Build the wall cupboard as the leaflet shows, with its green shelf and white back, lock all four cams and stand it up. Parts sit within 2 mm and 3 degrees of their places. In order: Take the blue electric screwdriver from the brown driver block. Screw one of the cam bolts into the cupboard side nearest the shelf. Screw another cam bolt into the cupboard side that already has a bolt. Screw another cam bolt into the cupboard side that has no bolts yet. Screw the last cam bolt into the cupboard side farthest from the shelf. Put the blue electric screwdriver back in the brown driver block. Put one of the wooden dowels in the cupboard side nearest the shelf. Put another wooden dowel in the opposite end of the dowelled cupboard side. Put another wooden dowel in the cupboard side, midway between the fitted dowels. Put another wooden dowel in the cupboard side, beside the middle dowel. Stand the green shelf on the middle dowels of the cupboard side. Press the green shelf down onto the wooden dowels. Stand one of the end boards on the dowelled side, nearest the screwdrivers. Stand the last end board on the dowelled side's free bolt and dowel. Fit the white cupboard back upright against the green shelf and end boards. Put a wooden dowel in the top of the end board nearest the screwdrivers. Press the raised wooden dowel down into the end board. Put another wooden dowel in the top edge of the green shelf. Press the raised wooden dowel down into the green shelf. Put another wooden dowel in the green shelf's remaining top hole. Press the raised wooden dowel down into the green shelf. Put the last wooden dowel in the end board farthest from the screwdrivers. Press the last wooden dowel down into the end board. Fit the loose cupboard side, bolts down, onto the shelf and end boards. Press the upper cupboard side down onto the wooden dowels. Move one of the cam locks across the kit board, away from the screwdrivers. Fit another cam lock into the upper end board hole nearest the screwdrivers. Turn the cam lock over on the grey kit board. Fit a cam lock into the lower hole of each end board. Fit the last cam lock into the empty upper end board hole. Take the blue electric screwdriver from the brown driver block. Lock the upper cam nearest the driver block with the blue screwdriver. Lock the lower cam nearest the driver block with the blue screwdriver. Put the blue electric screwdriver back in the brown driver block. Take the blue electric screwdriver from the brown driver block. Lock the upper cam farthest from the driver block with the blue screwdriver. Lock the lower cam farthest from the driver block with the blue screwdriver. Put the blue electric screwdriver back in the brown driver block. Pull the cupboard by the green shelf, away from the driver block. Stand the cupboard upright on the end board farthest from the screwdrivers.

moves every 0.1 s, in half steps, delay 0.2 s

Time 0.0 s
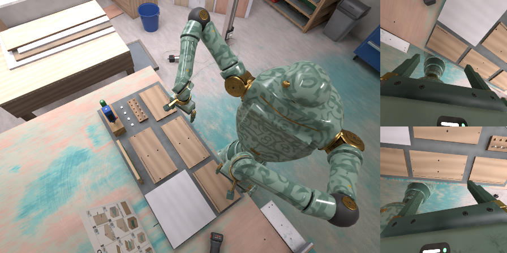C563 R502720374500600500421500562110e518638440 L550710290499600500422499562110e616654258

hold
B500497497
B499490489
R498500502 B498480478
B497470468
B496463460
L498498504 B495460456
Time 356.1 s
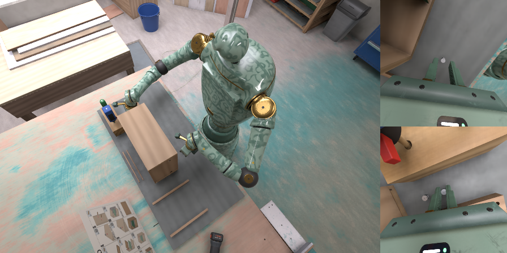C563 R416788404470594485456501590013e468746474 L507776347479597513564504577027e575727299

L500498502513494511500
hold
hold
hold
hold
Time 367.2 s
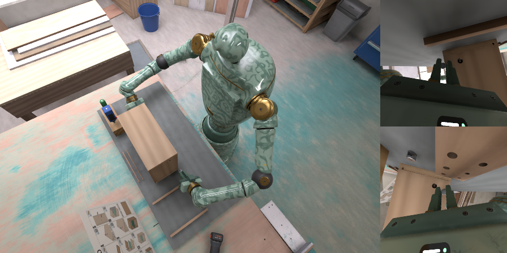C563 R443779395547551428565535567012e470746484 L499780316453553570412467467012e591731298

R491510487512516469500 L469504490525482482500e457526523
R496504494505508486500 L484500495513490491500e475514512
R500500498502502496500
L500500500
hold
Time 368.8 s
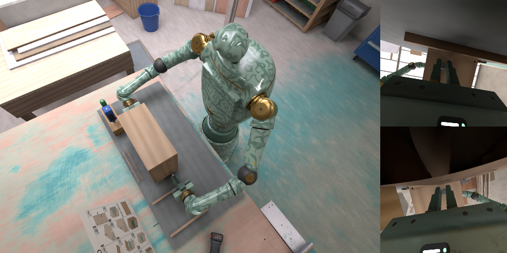C563 R440781390550542424583500555012e467745476 L490781311450542576417499445012e578737303

R509496489498502500500 L495496514e498510506
R511494487 L495496516e498514506
R509496489 L493496514e498512506
R507500492 L494498508e496510506
L496500504e496508506
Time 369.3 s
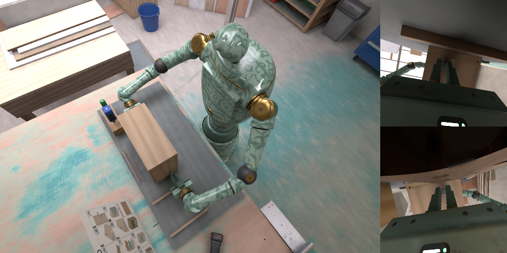C563 R441781388550541424584500555012e468746477 L488780314450542576416500445012e578738304

R504498498 L498500504e496508506
R502500498 L500500504
R502502498 L500502504
R502504498
L500504504
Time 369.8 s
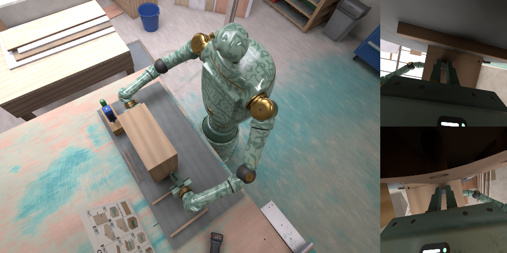C563 R442781387550541424584500555012e468746476 L488780315450542576417500445012e578740306

hold
R500502500
R500500500 L498498500
L500496500
R502498498 L498494502
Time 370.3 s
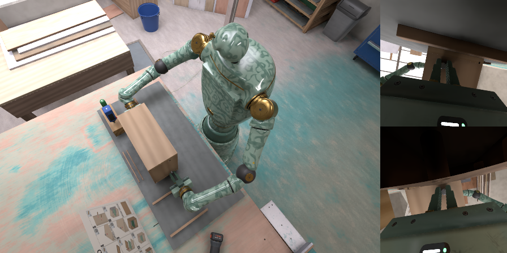C563 R442781387550541423584500555012e468746476 L487781316450542576417500445012e578740306

R504498496 L496496504
R506498494 L494496508
R506498494 L494496508
R506498496
hold
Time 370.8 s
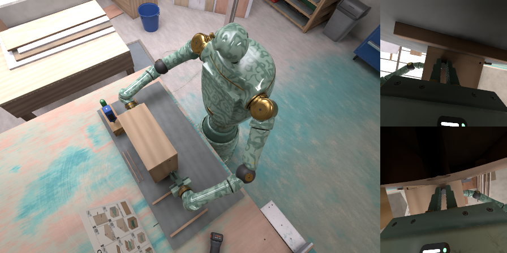C563 R443781386550541424584500555012e469746476 L487781316450543576417500445012e577741306

hold
R502498498500500500515 L498496504502500500515
R502498500500500500510 L498496504502502500509
L498498504500502500500
L500500504
R498502506 L504500498
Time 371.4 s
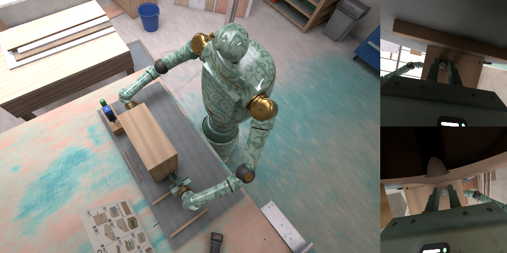C563 R443781386550542424584500555022e469746476 L487781316451542576416501445021e577740306

R495504510 L507502492
R491504515 L511502487
R491502515 L511502485
R495500510
R498500504
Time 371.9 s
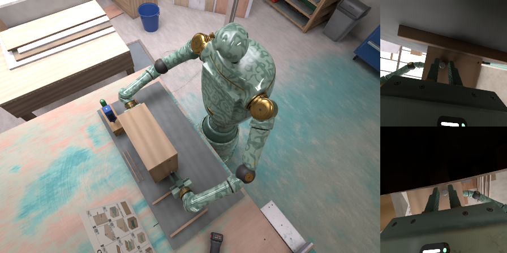C563 R442782388550541424584500555022e468746476 L488781314451542576416501445021e577740306

L502500500
R500500500500500500478 L502500500500500500478
hold
hold
hold
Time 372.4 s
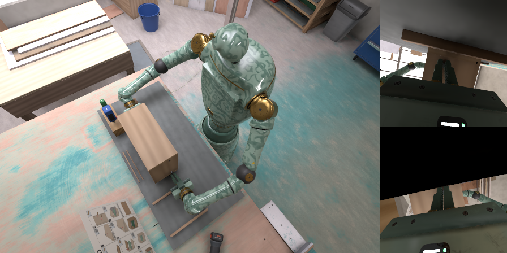C563 R441782389550541424584500555000e468746476 L489781313451542576416501445000e577740306

R504498498 L498498502
R506498494 L496498508
R507500492 L495500510
R507500490 L495500512
R509498489 L493498512
R509498489 L493498512
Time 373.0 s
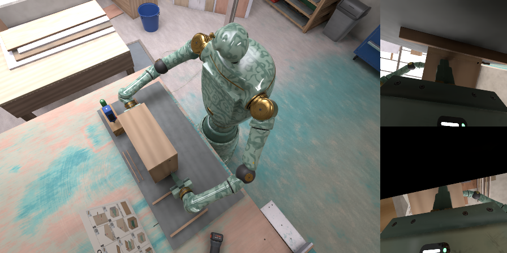C563 R442782387550541424584500555000e468746476 L488781315451542576416501445000e577740306

R507498492 L493498510
R507500492 L495498510
R507500490
hold
hold
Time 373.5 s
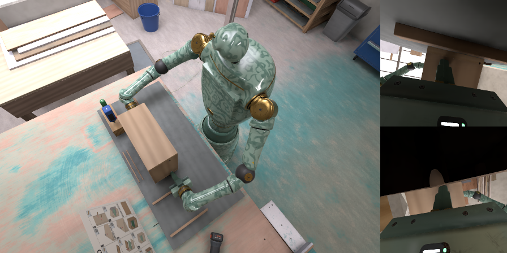C563 R443782386549542424584500554000e469746476 L487781316451543576416501445000e577740306

hold
R500500500 L500498502
R495500510 L507498492
R485500523 L515498479
R480498533500498502500 L522498469498500502500
R474494538495494516500 L532498466485506513500e526504496
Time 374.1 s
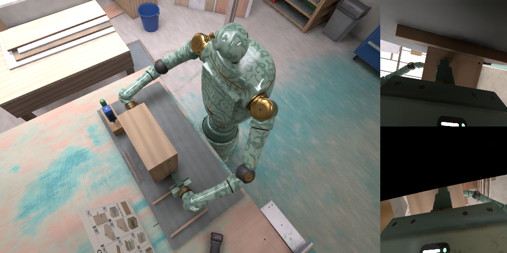C563 R442782387550541424584500555000e469746476 L488781315451542576416501445000e577740306

R472490538492486537500 L542496467470514526500e546508495
R480488527489480555500 L541492485454520537500
R487486511486476565500 L534488502445522543500
R492490500486472569500 L529488512441526546500
R490488499488470569500 L529488512439530546500
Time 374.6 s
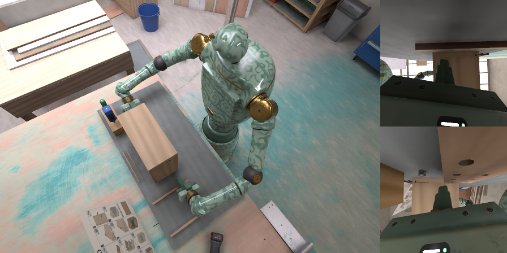C563 R436780395544551426573527562000e467744481 L496780308449551569414470458000e586741304

R488490497492466569500 L529490512438532542500
R486492497496464568500 L529490512438534536500
R484492495496462568500 L531488512436536534500
R484492495498460566500e502502494 L531486512436538534500
R484494495502456566500e499502488 L531488512438540530500
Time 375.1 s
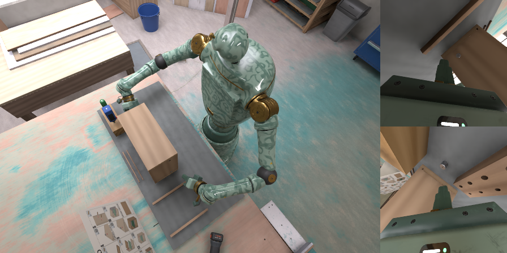C563 R433778394527568432521564573000e468744484 L504778311444565551429430511000e603741304

R484494497506454564500e495498486 L531488512437542524500
R484494497510452564500 L531488512435542522500
R484494497512450561527 L531488512435542520527e538488506
R486494497514448559500 L531488510437546516500
R484494497517448555500 L531488510439546512500
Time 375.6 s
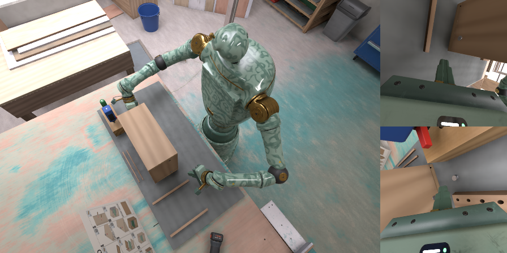C563 R428777393509582443453554570000e467744481 L512774314442575530462442572000e615737305

R484496497519446553500 L531488510436546508500
R486496497521448551500 L529488512440544506500
R488496497517458541500 L523488509452536505500
R492498498512472527500 L516492505468524502500
R496498500507486514500 L508496504484512501500
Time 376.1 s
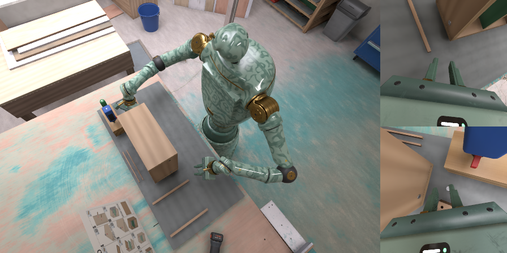C563 R424776392490590457409510541027e465741478 L520771317443581509503490599027e623732305

R498498500
hold
hold
hold
hold
hold
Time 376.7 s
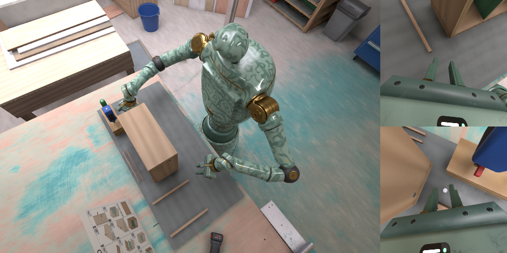C563 R423775392486591460406500533027e464741477 L521771318442582505510501599027e624730304

R500510500
R502524500
R502540502
R502546500498500500500
R502540500
R500528500
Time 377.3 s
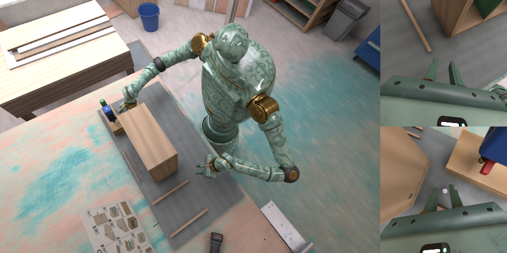C563 R423782392486591460406500533027e466743476 L521771318442582505510501599027e624730304

R500516502
R502510500
R500504500
hold
hold
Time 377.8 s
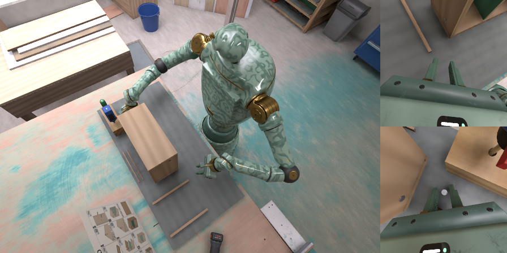C563 R423788392486590459406501533027e468745476 L521771318442582505510501599027e624730304

R500498502500500500473
hold
hold
R502500500
hold
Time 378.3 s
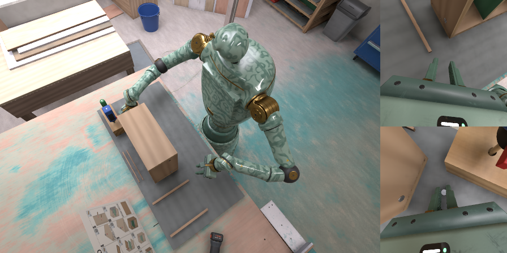C563 R423788392486590459406501533013e468745476 L521771318443582505510501599027e624730304

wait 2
R500486500
R500472500
R500460500
R508458504500498500500
R545458513498494500500
R584462525498490502500e513504553
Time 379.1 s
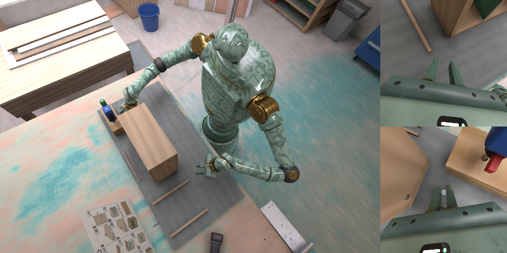C563 R423782392486590459406500533013e466744477 L521771318442582505510501599027e624730304

R614478527498486502500
R624494522498484500500
R629508510498482500500
R630510500500478500500
R627512486500476500500
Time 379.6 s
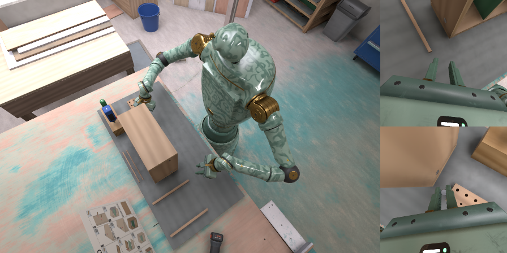C563 R448776397488589456403499523013e470744489 L521771318442582505510501599027e624730304

R624512470502474500500
R611510453502472500500e519536443
R598510438502470500500
R581510421504470498500
R567508410504468498500
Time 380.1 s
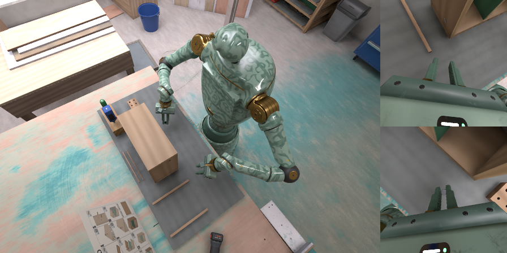C563 R479778390498589455400498501013e475751485 L521771318443582505510501599027e624730304

R554508403504468498500
R548510405502468498500
R546518433500476498500e524510430
R542528465498486498500
R525530490498494500500
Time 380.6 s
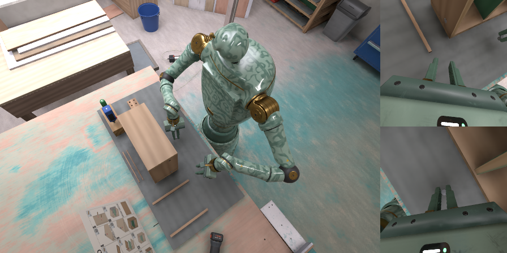C563 R494781366511591460404500472013e477754459 L521771318443582505510501599027e624730304

R508524500
R502516500
R500508500
hold
hold
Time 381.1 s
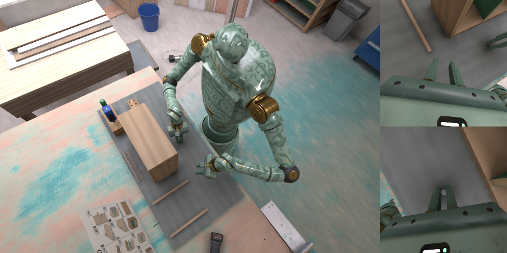C563 R499787364513591460405500469013e482757455 L521771318442582505510501599027e624730304

hold
R500500500
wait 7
R500500500500500500514
hold
hold
hold
R500488500
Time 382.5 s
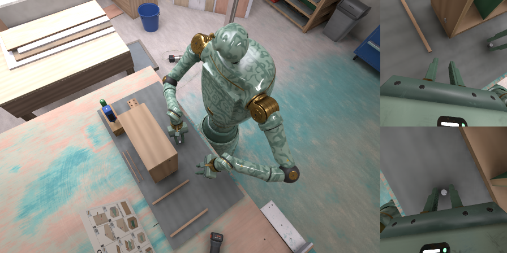C563 R499788364513591460405500469027e482757455 L521771318442582505510501599027e624730304

R500478500 L500500502
R500470502 L493502514500496498500
R498464506498502498500 L482502533502490496500
R483442523491514489500 L467506558502480492500
R465426544485528477500 L457508579503472488500
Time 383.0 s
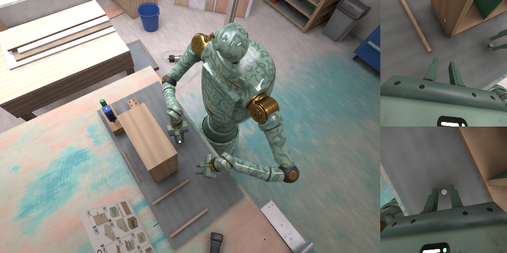C563 R499784364513590460405500469027e480756454 L521771319443582505509501600027e623731305

R448426563476542467500e486500605 L447506591501468488500
R434436574469550460500e506508630 L448506593501468488500
R428442575467554454500e521504639 L450506593501468490500
R426444571469552450500e530496630 L450506593501468490500
R426444565469548446500e535490614 L449506591499468490500
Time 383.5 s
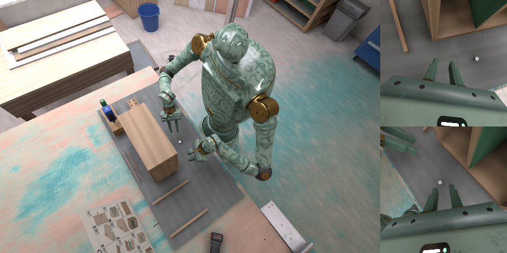C563 R489767376518579441402518494027e476755474 L510773338451587494486498599027e598751312

R428444561468544442500e536488598 L453506587500470492500
R423444555468540438500e537490580 L464504568500476494500
R421444547466538438473e535496556 L477502546500482496500
R418444533468532434500e524502529 L489500523
R415444519468524430500
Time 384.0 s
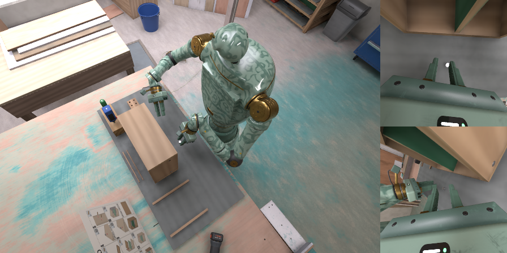C563 R470753393520549415426565520027e485752501 L497775361461590483460500592027e570761332

R408446496468520428500 L500500500
R404448476468518430500
R417460459475514445500
R437474454484512463500
R466486468493508480500
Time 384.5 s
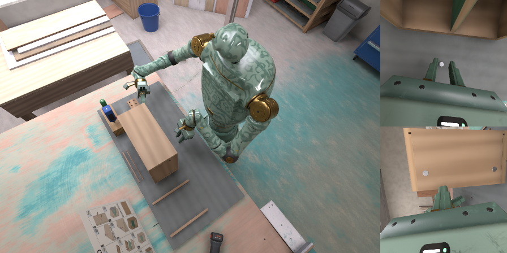C563 R447739395519510402483598507000e484753499 L496775364462591481456500590027e567762336

hold
hold
R500500500
L502502500
L502510500500502500500
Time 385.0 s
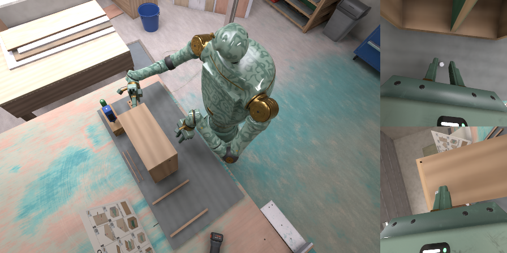C563 R439735389514500401500600500000e481754491 L496775364462591481456500590027e567762336

L502520502500506500500
L500536502498512500500
L500548500498516502500
L502542500500512502500
L502528500
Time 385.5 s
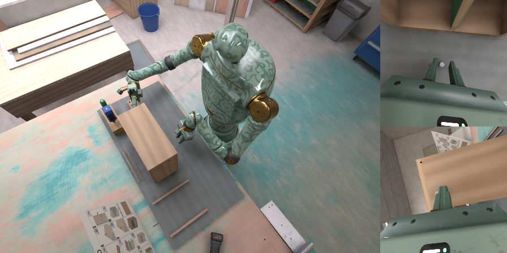C563 R438735389514500401500600500000e481754491 L496778364462591482459500591027e569762334

L502516500
L500510502
hold
hold
hold
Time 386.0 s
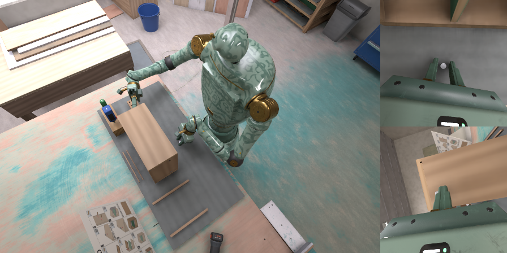C563 R438735389514500401500600500000e481754491 L496787364460590484465501594027e572761331

L502498500500500500473
hold
hold
L500500500
hold
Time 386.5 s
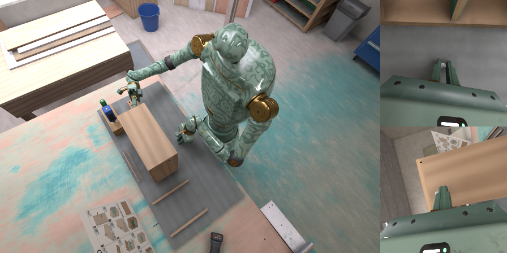C563 R438735389514500401500600500000e481754491 L496787364460590485465501594012e572761331

hold
L500486500
L500472500
L500462500
L502456498502502502500
L509440481509510513500
L518426461518520525500e562478436
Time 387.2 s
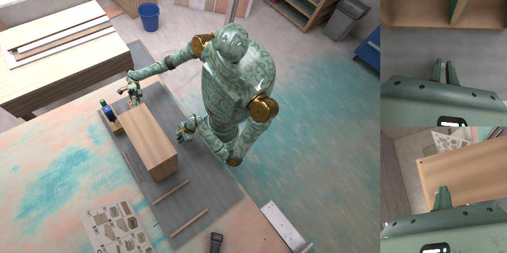C563 R438735389514500401500600500000e481754491 L496781364460590485465500594012e571761332

L525426442529532540500e623488440
L526434430533538550500e670492460
L523438424534540558500e678472465
L521434425532540560500e658450466
L519434425532538562500e625450478
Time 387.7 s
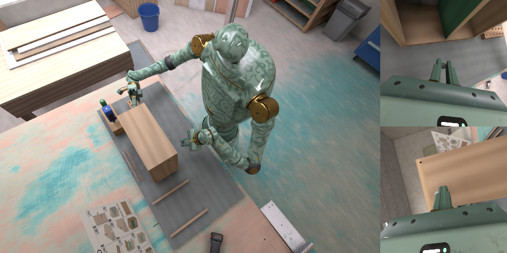C563 R438735389514500401500600500000e481754491 L501764351435574516493473596012e592758321

L515434423530532560500e580470497
L509434419530528560500e531500516
L505434420532528560500e485528525
L495434424532526560500
L486434427532524560500
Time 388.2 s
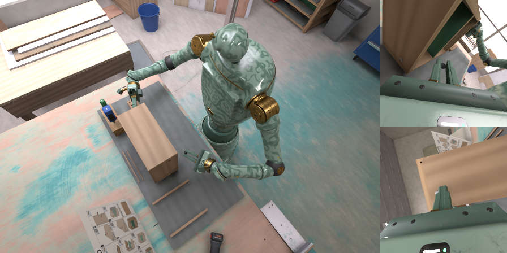C563 R438735389514500401500600500000e481754491 L505747332420525555542457580012e619750317

L464434430532522558500e378532509
L446440435529518556500e347524513
L435452452523514545500e347510515
R500500502 L434468470516510529500e367496518
L455482487509504515500e415494515
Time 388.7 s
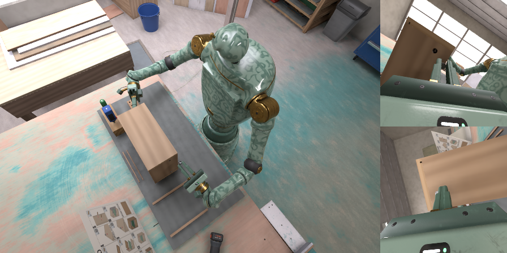C563 R438735389514500401500600500000e481754491 L498731314435469569576470558012e594758321

Le465496510
hold
hold
hold
hold
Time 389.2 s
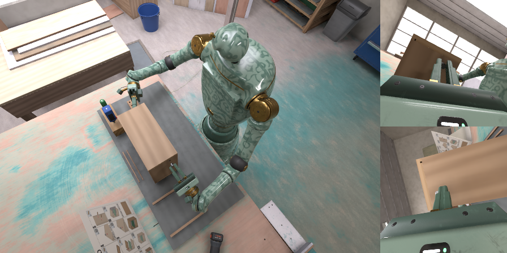C563 R439735389514500401500600500000e481754491 L490728311440459569580474554012e575757323

hold
R504498498 L498500506500502500500
R504498496 L495500510e489506511
R507500492 L491500515e485510517
R509500487 L491500517e487508519
R511498485 L493500514e491504513
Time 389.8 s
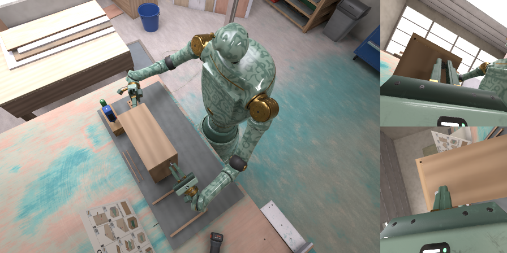C563 R439735389514500401500600500000e481754491 L490728312441459570581474553012e574758324

R509498487 L495500510
R507500490 L496500506
R506498492
L496498506
L496496506
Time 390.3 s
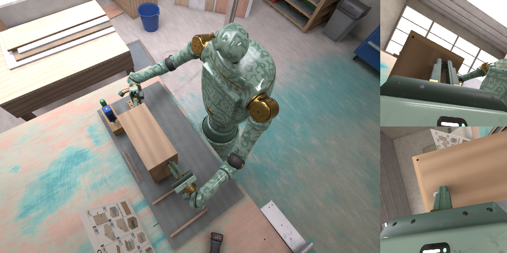C563 R441735385514500401500600500000e481755489 L488729315441459569581474553012e572759327

L496494506
hold
L496496504
hold
L496498506
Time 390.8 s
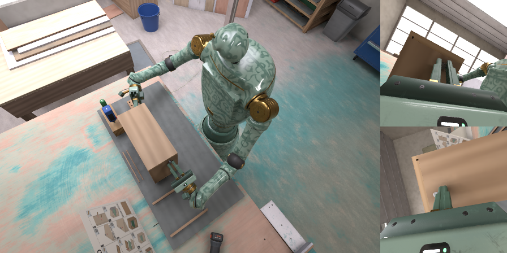C563 R441735385514500401500600500000e481755489 L488728315441459569580474553012e572759327

L498502506
L498502504
L498502504
L496502506
L496502508
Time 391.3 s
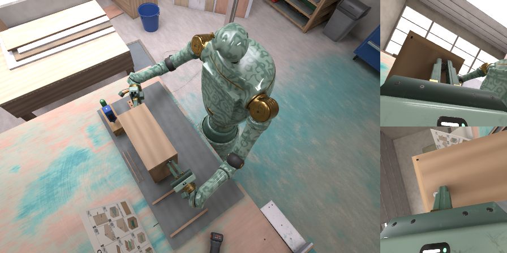C563 R441735385514500401500600500000e481755489 L487728316441459569581474553012e572759328

hold
L496502508
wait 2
L496502506498500498515
L496502506498500498510
hold
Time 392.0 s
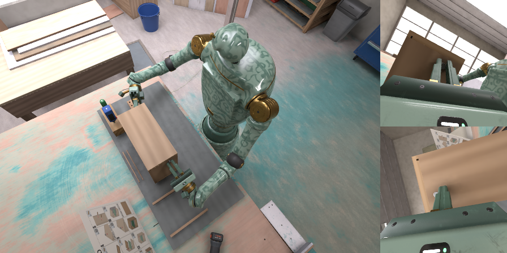C563 R441735385514500401500600500000e481755489 L487728316441459569581474553012e572759328

L498500506
L502498500
L506496494
L509496487
L511496485
